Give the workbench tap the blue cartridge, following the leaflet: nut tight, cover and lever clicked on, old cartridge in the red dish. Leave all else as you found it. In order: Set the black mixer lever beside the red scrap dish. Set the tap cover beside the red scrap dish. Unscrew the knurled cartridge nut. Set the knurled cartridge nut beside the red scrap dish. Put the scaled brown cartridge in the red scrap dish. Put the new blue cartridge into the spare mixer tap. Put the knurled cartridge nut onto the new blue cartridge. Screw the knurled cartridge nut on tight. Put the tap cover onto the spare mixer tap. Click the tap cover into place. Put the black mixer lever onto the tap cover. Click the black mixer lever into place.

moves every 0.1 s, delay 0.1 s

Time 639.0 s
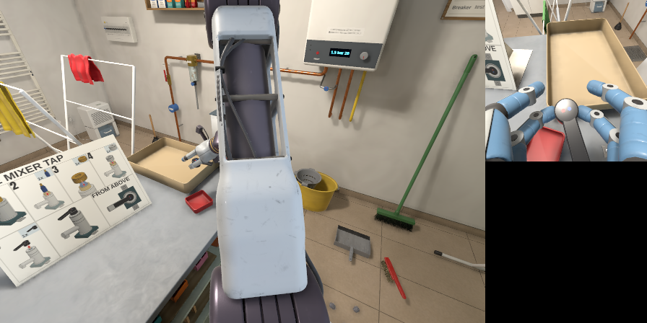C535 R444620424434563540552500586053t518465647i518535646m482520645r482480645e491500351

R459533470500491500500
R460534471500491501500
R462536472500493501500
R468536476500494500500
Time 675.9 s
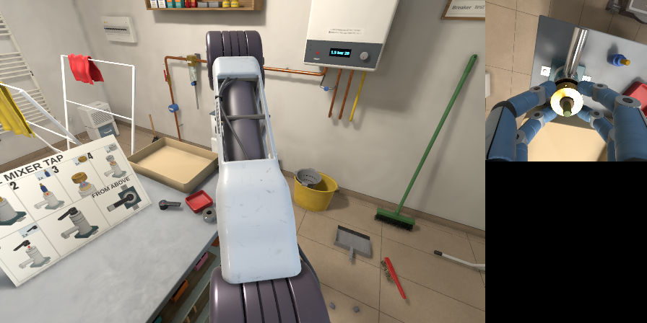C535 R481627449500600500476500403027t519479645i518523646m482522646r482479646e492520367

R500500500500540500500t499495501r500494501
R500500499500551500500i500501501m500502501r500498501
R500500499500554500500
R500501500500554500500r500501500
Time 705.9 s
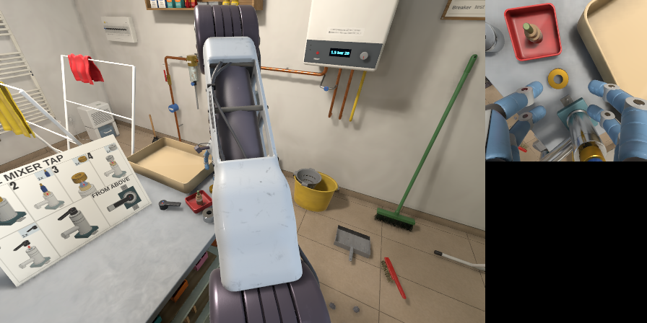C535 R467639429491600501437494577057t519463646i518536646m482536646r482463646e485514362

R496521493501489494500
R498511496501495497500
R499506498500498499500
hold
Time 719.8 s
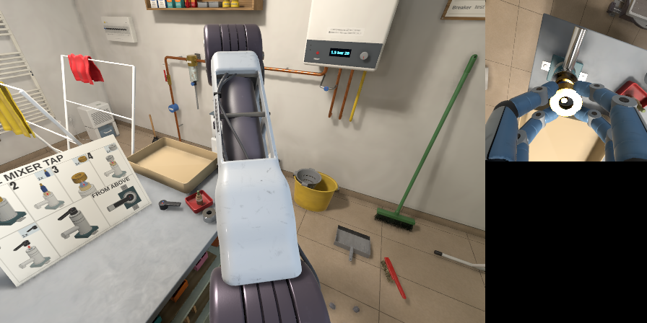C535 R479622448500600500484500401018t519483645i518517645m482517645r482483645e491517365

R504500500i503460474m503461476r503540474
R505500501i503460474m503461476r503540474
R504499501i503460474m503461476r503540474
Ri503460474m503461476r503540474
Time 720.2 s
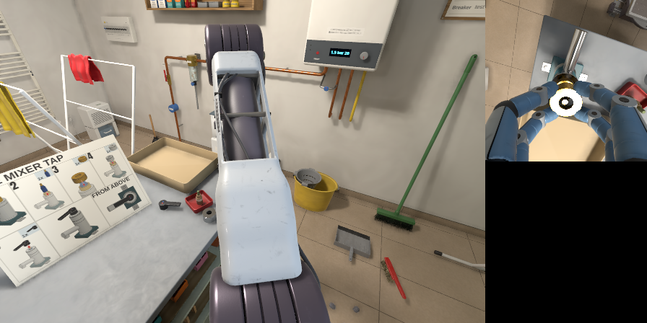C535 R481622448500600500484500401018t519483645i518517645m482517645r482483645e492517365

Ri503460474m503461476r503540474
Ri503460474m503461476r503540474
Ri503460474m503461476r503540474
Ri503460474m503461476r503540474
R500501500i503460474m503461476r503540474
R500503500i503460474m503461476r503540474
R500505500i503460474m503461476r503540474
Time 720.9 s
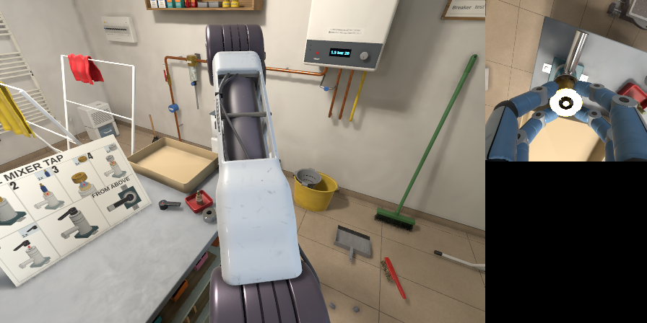C535 R481623449500600500484500401018t519483645i518517645m482517645r482483645e492518365

R500505500i503460474m503461476r503540474
R499505500i503460474m503461476r503540474
R499505500i503460474m503461476r503540474
R499505500i503460474m503461476r503540474
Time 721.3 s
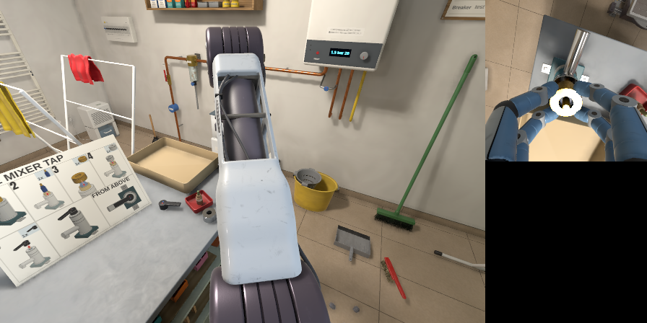C535 R481625448500600499484499401018t519483645i518517645m482517645r482483645e492519366

R500503500i503460474m503461476r503540474
R500501499i503460474m503461476r503540474
R501500499i503460474m503461476r503540474
R501500500i503460474m504461476r503541474
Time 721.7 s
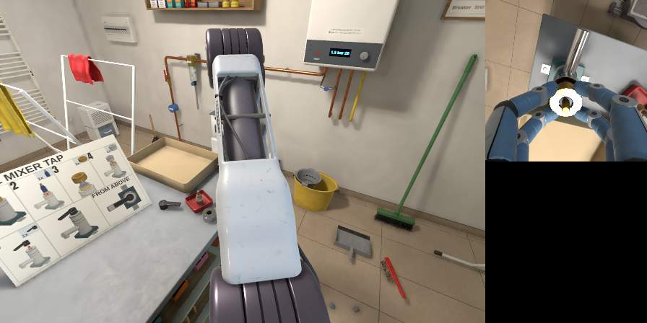C535 R481626448500600500484500401018t519483645i518517645m482517645r482483645e492519366

Ri503460474m504461476r503540474
R501500501i503460474m504461476r503540474
R500500501i503460474m504461476r503540474
Ri503460474m504461476r503540474
R499501500i503460474m504461476r503540474
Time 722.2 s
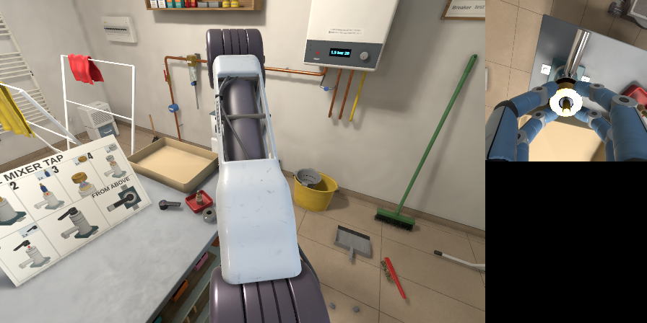C535 R481626449500600500484499401018t519483645i518517645m482517645r482483645e492519366

R500503499i503460474m504461476r503540474
R500504499i503460474m504461476r503540474
R500503500i503460474m504461476r503540474
R500502500i503460474m504461476r503540474
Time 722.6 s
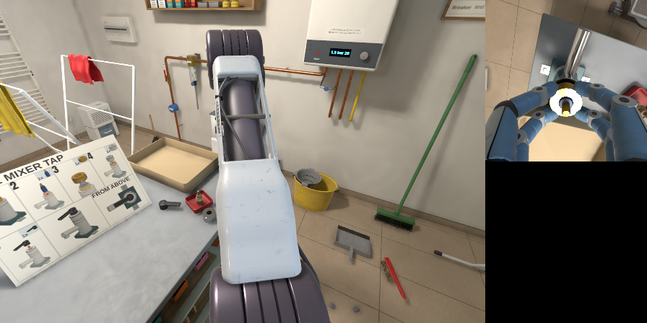C535 R481627449500600500484500401018t519483645i518517645m482517645r482483645e492520366

Ri503460474m504461476r503540474
Ri503460474m504461476r504540474
Ri503460474m504461476r504540474
Ri503460474m504461476r504540474
Ri503460474m504461476r504540474
R500502500500502500500i503460474m504461476r504540474
R500502500500509500500i503460474m504461476r504540474
R500502500500518500500i503460474m504461476r504540474
R500502500500533499500i503460474m504461476r504540474
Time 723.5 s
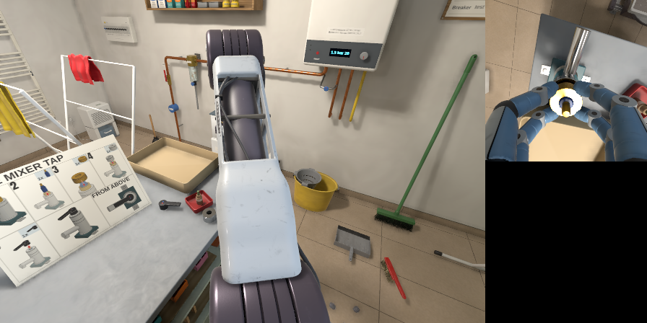C535 R481628449499600500475500403018t519483645i518517645m482517645r482483645e492519366

R500502500499548499500i503460474m504461476r504540474
R500502500500554500500i503460474m504461476r504540474
R500502500500555500500i503460473m504461475r504540474
R500502500499556499500i504460474m504461476r504540474
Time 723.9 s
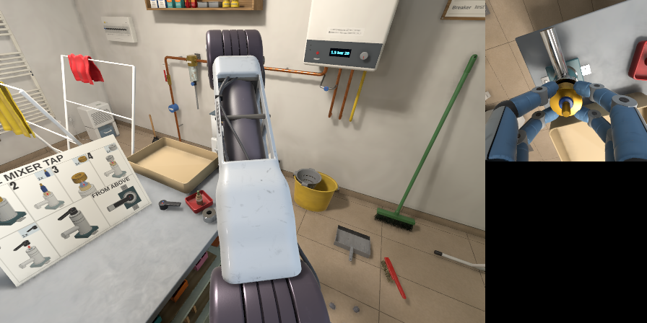C535 R481628449499600501419500442018t519483645i518517645m482517645r482483645e492519366

R500502500499556499500i504460473m504461475r504540474
R500502500500555500500i504460473m504461475r504540474
R500502500500556500500i504460474m504461476r504540474
R500502500500556499500i504460474m504461476r504540474
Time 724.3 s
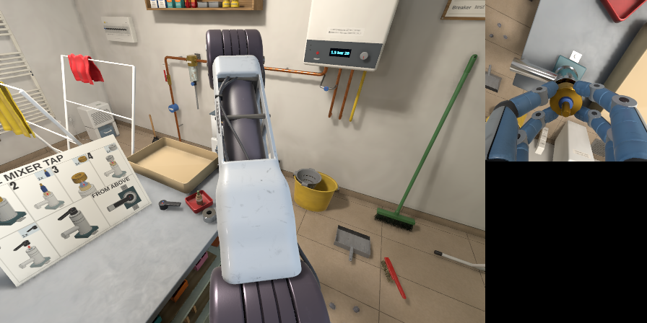C535 R481628449499600501402499521018t519483645i518517645m482517644r482483645e492519366

R499502500499555499500i504460474m504461476r504540474
R500502500499555500500i504460474m504461476r504540474
R500502500500556500500i504460474m504461476r504541474
R500502500500556499500i504460474m504461476r504541474
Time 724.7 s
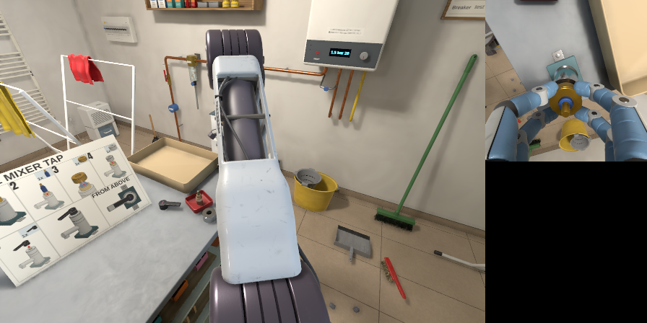C535 R481628449500600501450499586018t519483645i518517645m482517644r482483645e492519366

R500502500500556499500i504460474m504461476r504540474
R500502500500555500500i504460474m504461476r504541474
R500502500500555500500i504460474m504461476r504541474
R500502501499556500500i504460474m504461476r504541474
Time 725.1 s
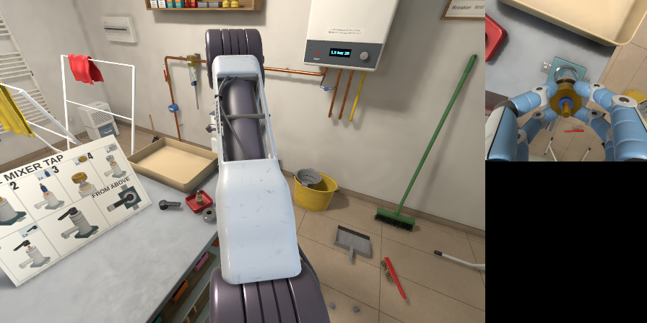C535 R481628449500600501530499595018t519483645i518517644m482517644r482483645e492519366

R500502501499556500500i504460474m504461476r504540474
R500502500500556499500i504460474m504461476r504541474
R500502500500555499500i504460474m504461476r504541474
R500502500500555500500i504460474m504461476r504541474
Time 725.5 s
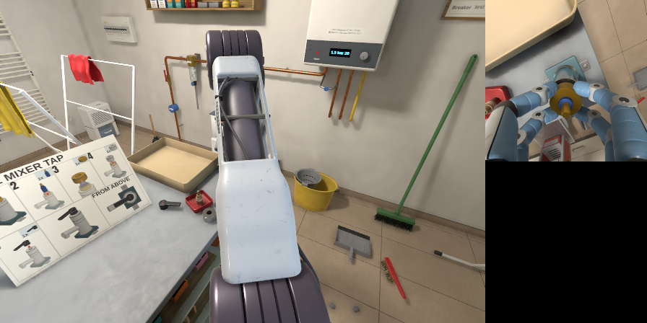C535 R481628449501600500591499542018t519483645i518517644m482517645r482483645e492520367

R500502500500556500500i504460474m504461476r504541474
R500502500500556499500i504460474m504461476r504541474
R500502500500555499500i504460474m504461476r504541474
R500502500500555500500i504460474m504461476r504541474
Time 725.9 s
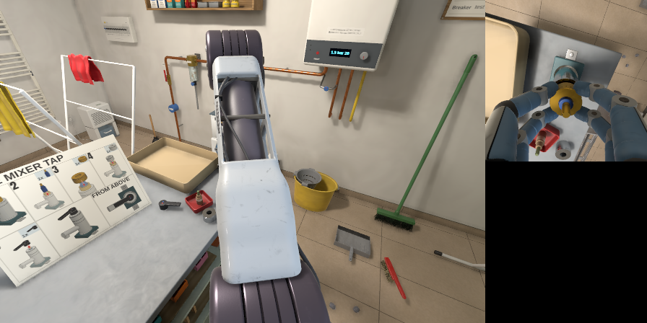C535 R481628449500600500596500471018t519483645i518517644m482517645r482483645e492520367

R500502500500553500500i504460474m504461476r504540474
R500502500500541499500i504460474m504461476r504541474
R500502500500527499500i504460474m504461476r504541474
R500502500500514500500i504460474m504461476r504540474
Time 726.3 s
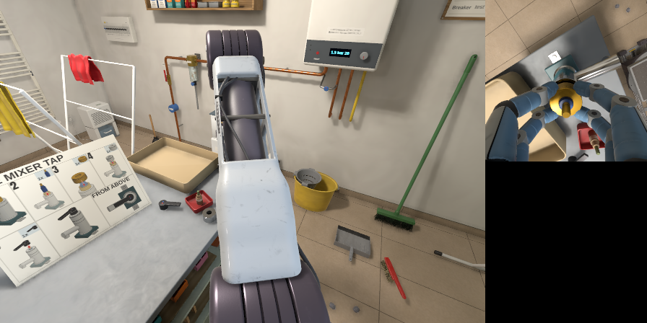C535 R481628449500600500547500412018t519483645i518517644m482517645r482483645e492520367

Ri504460474m504461476r504540474
Ri504460474m504461476r504541474
Ri504460474m504461476r504541474
R500500500i504460474m504461476r504541474
Ri504460474m504461476r504541474
Ri504460474m504461476r504541474
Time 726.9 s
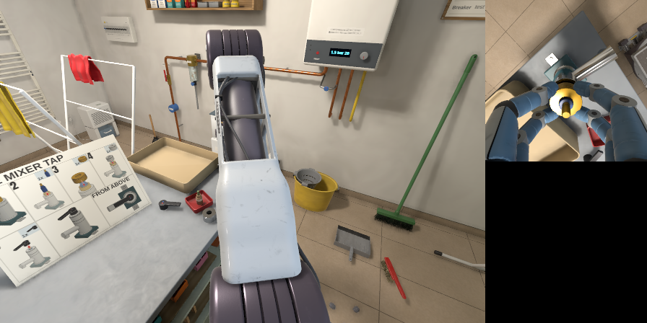C535 R481628449500600500541500409018t519483645i518517644m482517645r482483645e492520367

Ri504460474m504461476r504541474
Rt499523489i503465479m503465480r503536479
R500501500t499510496i502484493m502484494r502517493
R500502500499499500500t500499500i500500501m500500501r500500501
R500502500499498500500i500501500m500501500r500499500
Rt500499500
R500502500500498500500i500500499m500500499r500500499
Rt499498500i500501500m500501500r500499500
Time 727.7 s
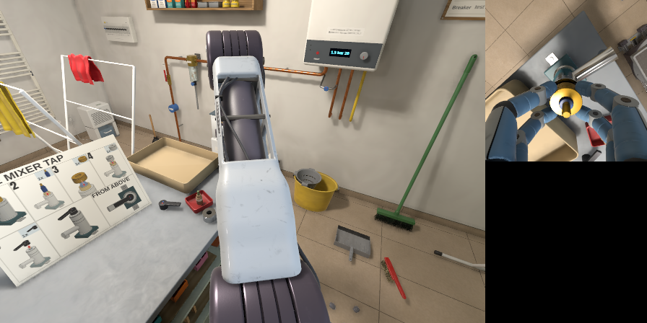C535 R481628449500600500542500409023t519481645i518520645m482520645r482480645e492520367

R500502500500494500500t499494500i500505500m500505500r500494500
R500502500500487500500t499492501i500507501m500507501r500492501
R500501500500472500500t500492501i500507501m500508501r500492501
R500500500500455500500t500497501i500504501m500505501r500496501
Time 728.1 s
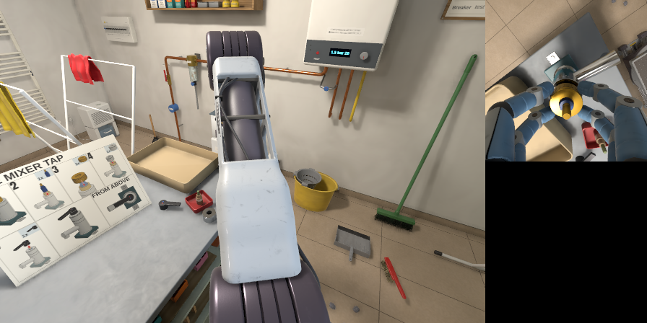C535 R481628449500600500556500417034t518474646i518525645m482525646r482475646e492520367

R500500500500447500500m500502501r500499501
R500500500500446500500
R500499500500446501500m500499500
R500499500500445501500
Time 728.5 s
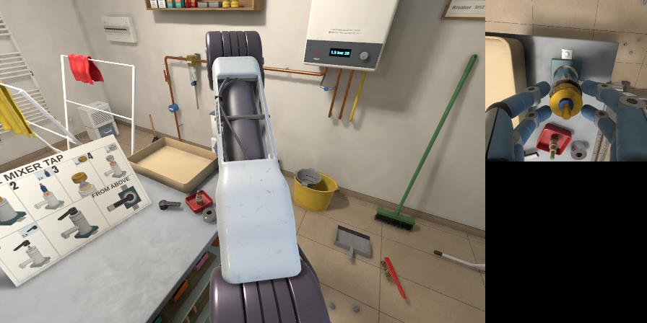C535 R481628449501600500598499482039t518473646i518528646m482528647r482472647e492520367

R501500500500445500500
R500500500500445500500
R500500500500445501500
R500500500500446501500
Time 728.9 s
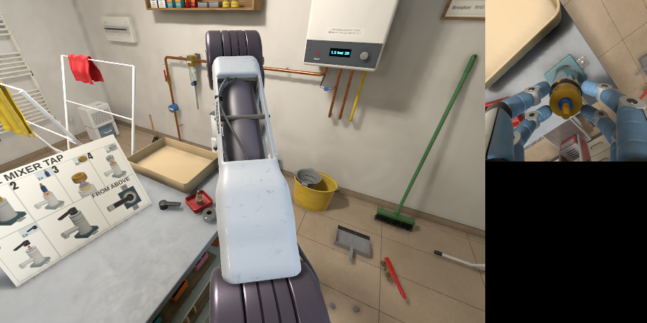C535 R481628449500600500580499561039t518473646i518528646m482528646r482472647e492520367

R500500500500446500500
R500500500500445500500
R500500500500445500500
R500500500500446501500
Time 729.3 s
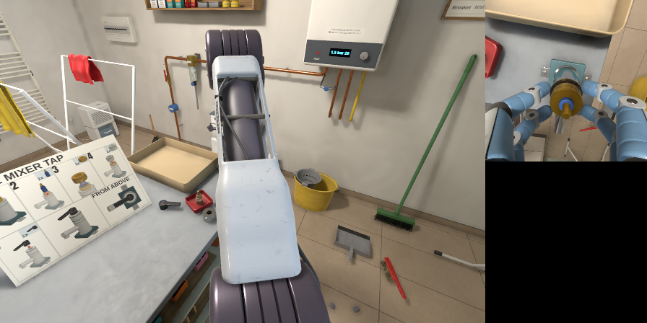C535 R481628448500600501509499600039t518473646i518528646m482527646r482472647e492520366

R500500500499446501500
R500500500500445500500
R500500500500445500500
R500500500500445500500
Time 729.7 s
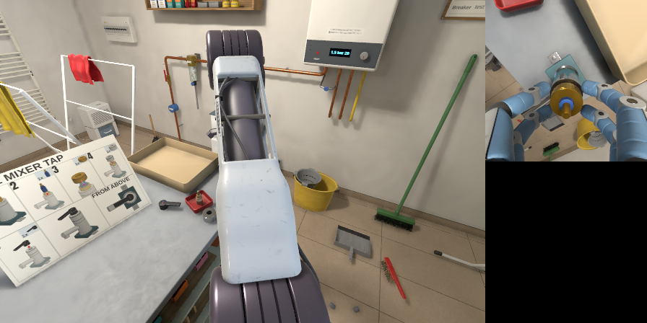C535 R481628448500600501433499574039t518473646i518528646m482527646r482472647e492520366

R500500501500445501500
R500500500500446501500
R500500500500446500500
R500500500500445500500
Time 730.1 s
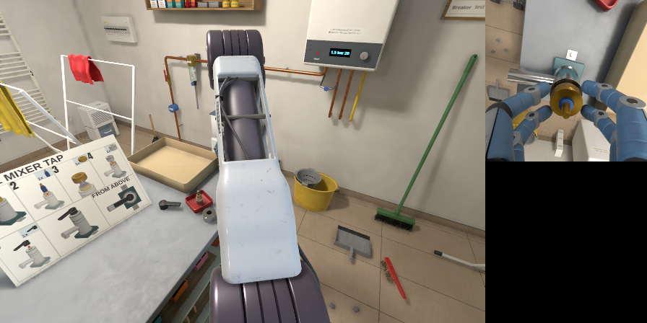C535 R481628449499600500401499511039t518473646i518528646m482527646r482472647e492520367

R500500500500445500500
R500500500500445500500
R500500500500445500500
R500500500500447500500
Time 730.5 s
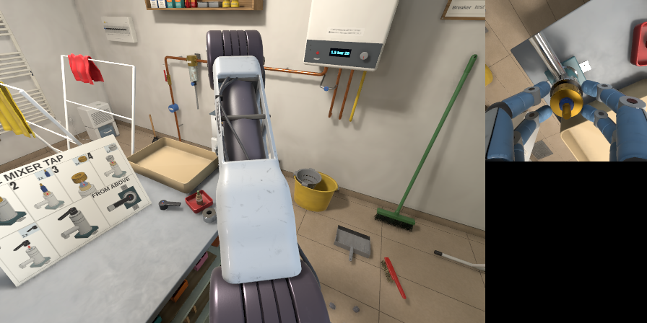C535 R481628449500600500425500434039t518473646i518528646m482527646r482472647e492520367

R500500500500458500500
R500500500500472500500
R500500500500485500500
hold
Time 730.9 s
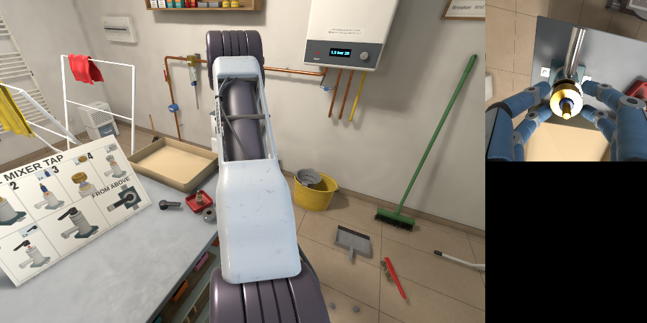C535 R481628449500600500482500402039t518473646i518528646m482527646r482472647e492520367

hold
Rr500502499
R500499500500501500500t500504500i500496500m500496500r500505499
R499498500500502500500t500507500i500493500m500492500r500508500
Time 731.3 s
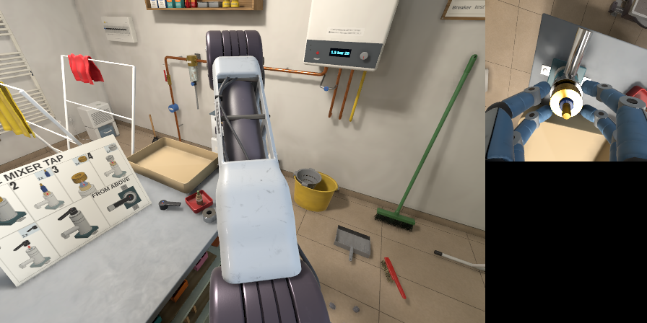C535 R481628449500600500483500401039t518473646i518528646m482527646r482473646e492520367

R499498500500503500500t500510500i500490500m500490500r500510500
R500499500500508500500t500503499i500496499m500496499r500504499
R500500500500516500500t500512495i500482493m500482493r500518493
R500500500500532500500t500524488i500466482m500466482r500533482
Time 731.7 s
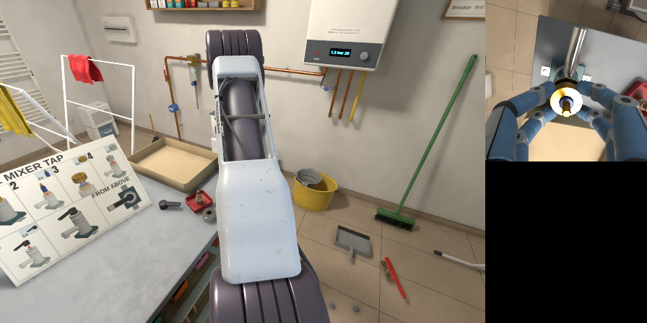C535 R481628449500600500470500405023t518480646i518520645m482519646r482481646e492520367

R500499500500547500500t500525488i500466482m500466482r500533482
R500499500500554500500t500520491i500471486m500472486r500529486
R500499500500555500500t499521490i500470484m500470484r500531484
R500498500500555500500t499524488i500465481m500466481r500535480
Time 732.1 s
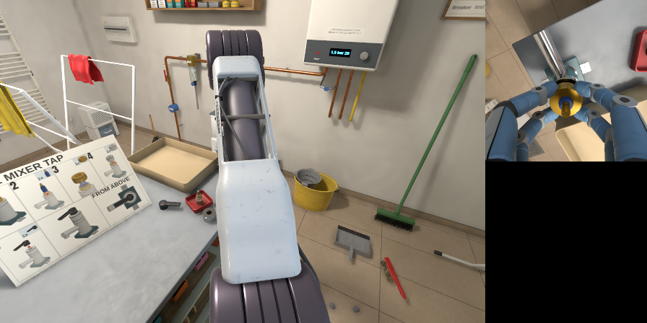C535 R481628449500600500412500452019t519483645i518518645m482517645r482483645e492520367

R500498500500555500500t499527485i500462477m500463477r500539476
R500499500500554499500t499528484i500460475m500461475r500540474
R500498500500554499500
R500498500500555500500t499528485
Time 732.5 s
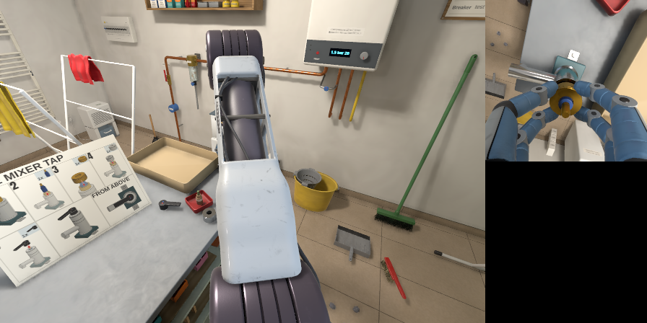C535 R481628449500600500405500532018t520483644i518517645m482516645r482483645e492520366

R500498500500555500500
R500498500500555499500
R499498500500555499500
R499498500500555500500
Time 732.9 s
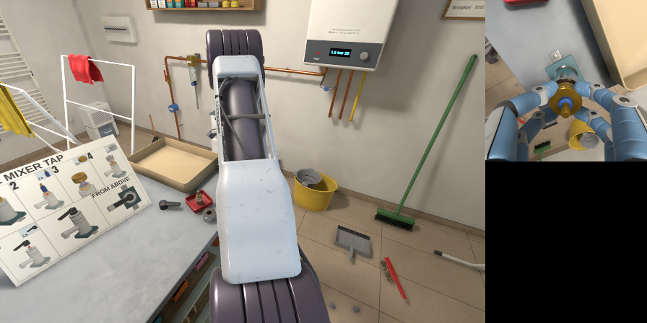C535 R481628449500600501460499592018t520483644i518517645m482516645r482483645e492520366

R499498500500555500500
R499498500499554500500
R499498500499554500500
R499498500500555500500
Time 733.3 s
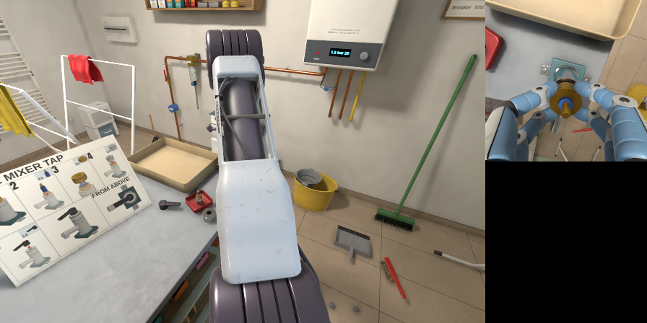C535 R481628449500600500540500592018t520483644i518517645m482516645r482483645e492520366

R499498500500555499500
R499498501500555500500
R499498501500555500500
R499498501500555500500
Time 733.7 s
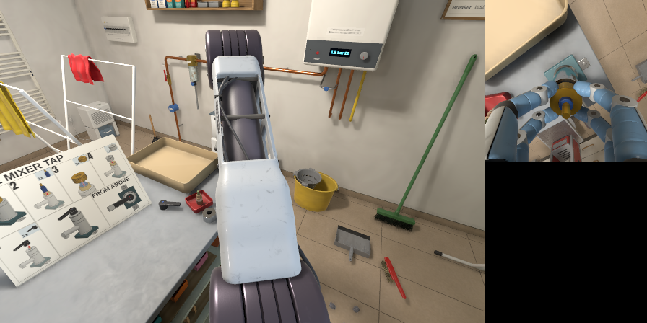C535 R481628448501600500595499532018t520484644i518518645m482516645r482483645e492520367

R499498501500555500500
R499498501500554500500
R500498501500554500500
R500498501500555500500
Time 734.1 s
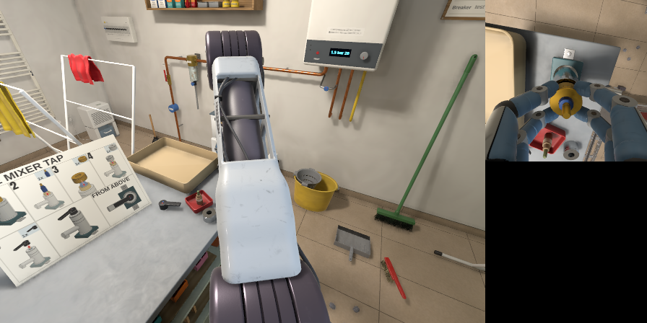C535 R481628448500600500588499452018t520484644i518518645m482517645r482483645e492520367

R500498501500553500500i501460475m501461475r501540475
R500498501500540500500
R500498501500526500500t498527486i501460475m501461475r501540475
R500498501500513500500i501460475m501461474r501540474
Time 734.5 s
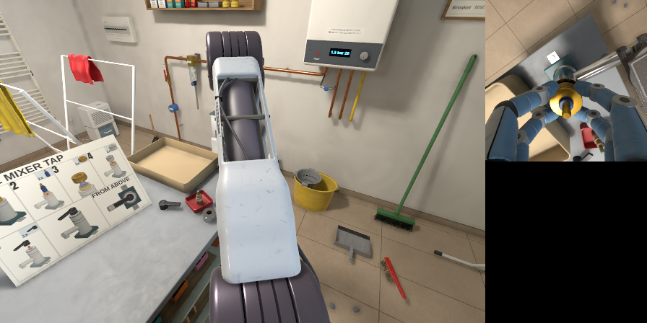C535 R481628448500600499547499412018t520484644i518518645m482517645r482483645e492520367

Ri501460475m501461474r501540474
Ri501460475m501460475r501540475
Ri501460475m501460475r501540475
Rt499521490i501468483m501468483r501532483
Rt499507497i500488496m500488496r500512496
R500498500500498500500t500499500i500500501m500500501r500500501
Ri500501500m500500499r500499500
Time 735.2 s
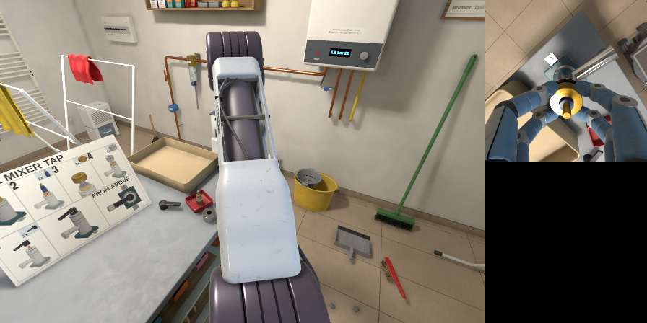C535 R481628449500600499541499409020t520483645i518519645m482518646r482483645e492520367

R500499500500498500500m500500499
R500500500500498500500t500500499m500500499r500500499
R500500500500497500500t500498499i500501499m500501499r500498499
R500500500500492500500t499493501i500505500m500506500r500494500
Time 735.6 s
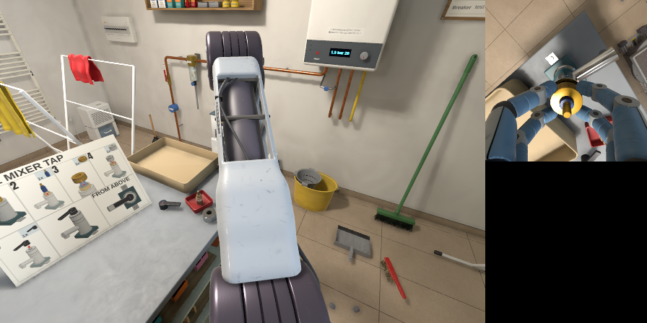C535 R481628449500600499544499410024t520481644i518521645m482520645r482480645e492520367

R500500500500485500500t499491502i500507501m500508501r500492501
R500500500500469500500i500507501m500508501
R500500500500453500500t499497501i500503501m500504501r500497501
R500500500500446501500m500501500
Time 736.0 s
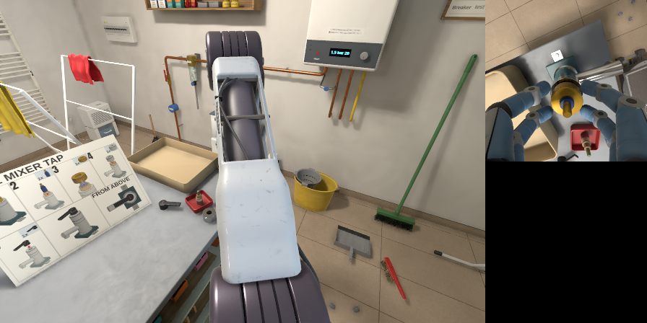C535 R481628449500600500579499439040t519472646i518528646m482528646r482473646e492520367

R501500500500445501500
R501500500500446500500m500499500
R500500499500446500500
R500500499500445501500
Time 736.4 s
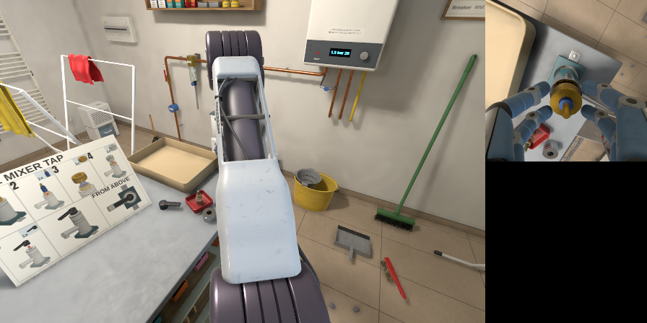C535 R481628449501600500600499507039t518472646i518528647m482528646r482473646e492520367

R500500500500445501500
R500500501500445500500
R500500500500445500500
R500500500500446501500
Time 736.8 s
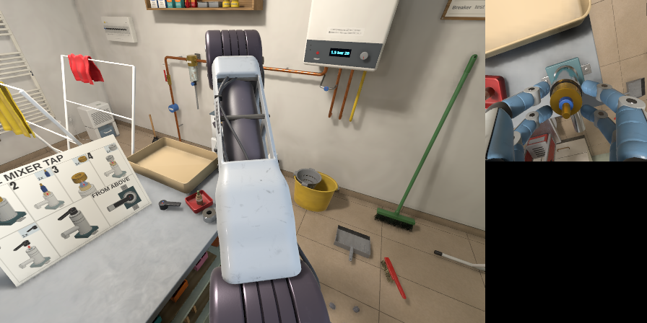C535 R481628449501600500553499585039t518472646i518528647m482527646r482473646e492520366

R500500500500446501500
R500500500500445500500
R500500500500445500500
R500500500500446500500
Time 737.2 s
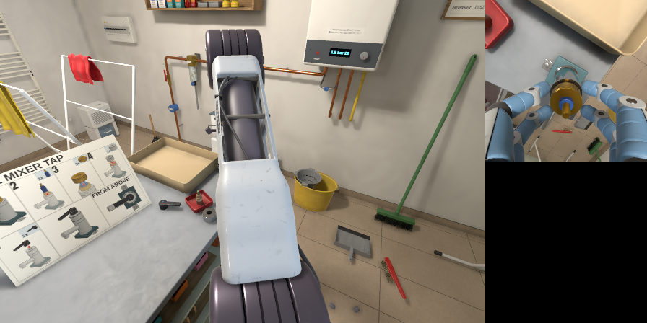C535 R481628449500600501484499599039t518472646i518528647m482527646r482473646e492519366

R500500500500446500500
R500499500499445501500
R500500501499445501500
R500500501500445500500
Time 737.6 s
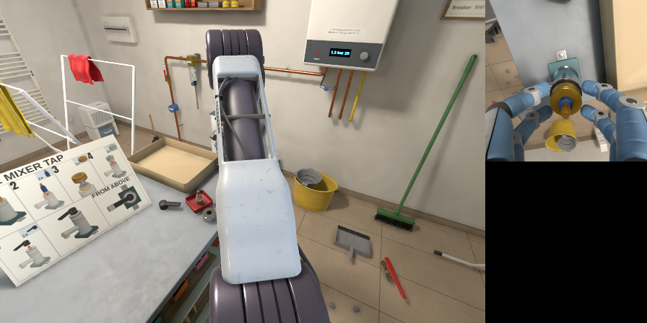C535 R481628449500600500416500555039t518472646i518528647m482527646r482473646e492520366

R500500500500445500500
R500500499500446501500
R500501500500446501500
R500500500500445500500
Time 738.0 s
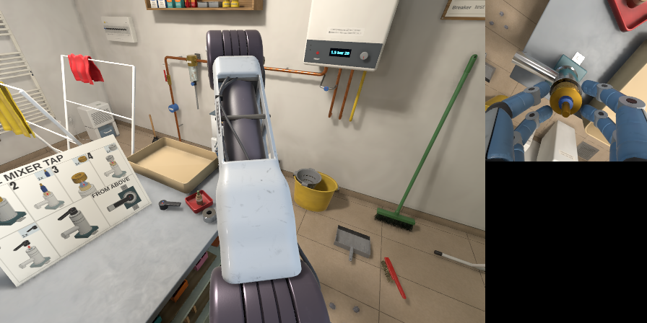C535 R481628449499600500406499465039t518472646i518528647m482527646r482473646e492520367

R500500500500445500500
R500500500500445500500
R500500500500448500500
R500500499500460500500
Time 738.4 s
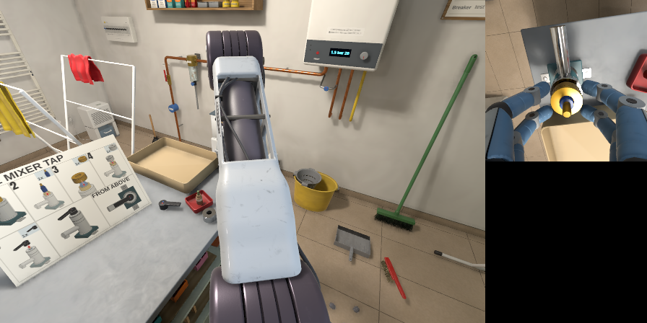C535 R481628449500600500461500408039t518472646i518528647m482527646r482473646e492520367

R500500500500475500500
R500500500500488500500
hold
hold
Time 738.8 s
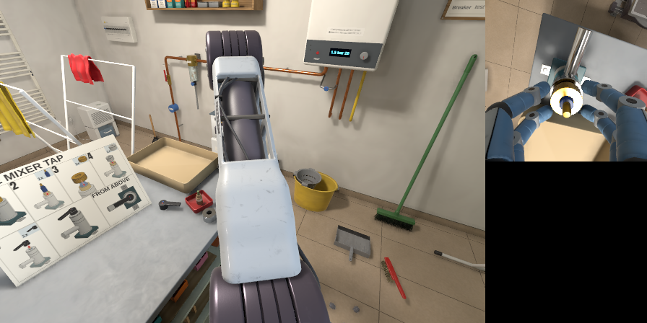C535 R481628449500600500484500401039t518472646i518528647m482527646r482473646e492520367

hold
Rt500503500i500497500m500497500r500503500
R500500500500501500500t500507500i500493500m500494500r500506500
R500500500500502500500t500510500i500490500m500491500r500510500
R500500500500503500500t500503499i500496499m500496499r500504499
R500500500500508500500t500513495i500480493m500480493r500520493
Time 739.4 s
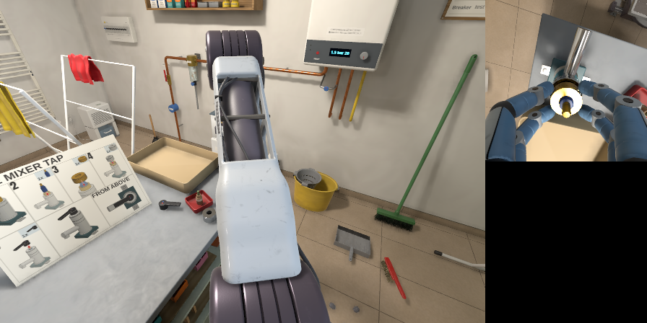C535 R481628449500600500482500402026t518480647i518521647m482521646r482479647e492520367

R500500500500516500500t500523489i500467483m500467484r500532484
R500500500500532500500t500528486i500461478m500462479r500538478
R500499500500547500500t500522490i500469484m500470485r500530485
R500499500500553500500
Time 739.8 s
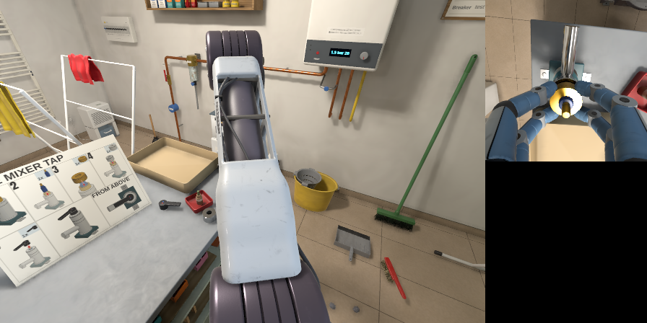C535 R481628449500600500456500410020t519482645i518518645m482517645r482483645e492520367

R500499500500555500500t499524488i500465481m500467482r500534481
R500499500500555499500t499527486i500462477m500464478r500538477
R500499500500555499500t498530484i500458474m500460475r500541474
R500499500500555500500t498529484
